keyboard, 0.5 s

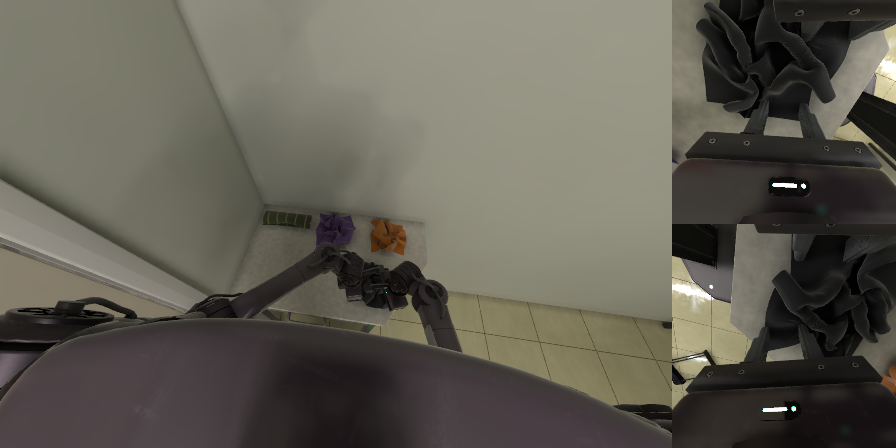R 163 782 198, -10 99 -2, -21 0 98, 42. L 60 783 229, 11 99 1, 11 0 -99, 43. Base. Head 9 57. Camera 1598, 0 84 54, 100 0 0

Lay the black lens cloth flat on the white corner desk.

R> f2 x6 L> f2 x8
